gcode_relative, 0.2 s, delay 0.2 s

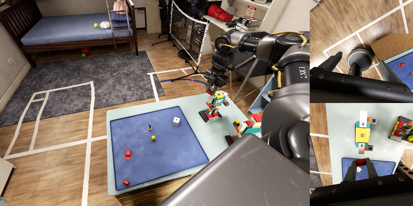R 450 -648 245, 0 0 -100, -100 -1 0, 27. L 399 320 300, 0 -1 -100, 48 -88 1, 110. Base. Camera 117 -45 781, 58 -39 -72, -56 -83 0

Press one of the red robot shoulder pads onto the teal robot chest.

T1 G91 G1 X-1.7 Y-5.2 Z-8.7 A0.0 B0.1 C-3.6 S0.0
